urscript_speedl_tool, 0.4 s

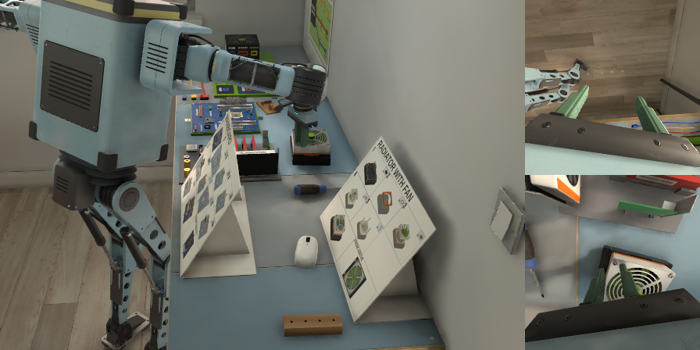R 146 942 1739, 0 100 1, -48 -1 88, 26. L -625 758 2076, -1 100 1, 20 -1 98, 82. Base. Camera 1021, 1 53 85, 100 -2 0

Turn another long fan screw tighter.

speedl(in_tool([-0.055, -0.035, -0.006, 0.01, 0.00, -1.97]), a=5) # right
rq_move(195) # right
speedl(in_tool([0.000, 0.000, 0.000, 0.00, 0.00, 0.00]), a=5) # left
rq_move(64) # left
set_base([0.000, 0.000, 0.000])
